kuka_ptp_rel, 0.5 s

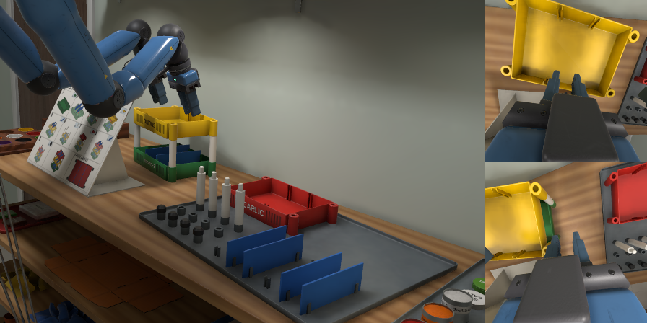R joints -19 31 90 -9 -102 24, 638 -58 236, 35 -4 -94, -14 -99 -1, 27. L joints -8 32 89 0 -100 0, 666 130 237, 34 -5 -94, -14 -99 0, 27. Torso joints 801. Base. Camera -396 -1245 527, 70 66 -27, 69 -72 6

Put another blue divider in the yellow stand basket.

R: PTP_REL {A1 1.28, A2 -4.62, A3 9.20, A4 0.69, A5 -4.21, A6 -3.18}
L: PTP_REL {A1 -5.65, A2 -3.97, A3 8.06, A4 -2.31, A5 -4.00, A6 6.14}
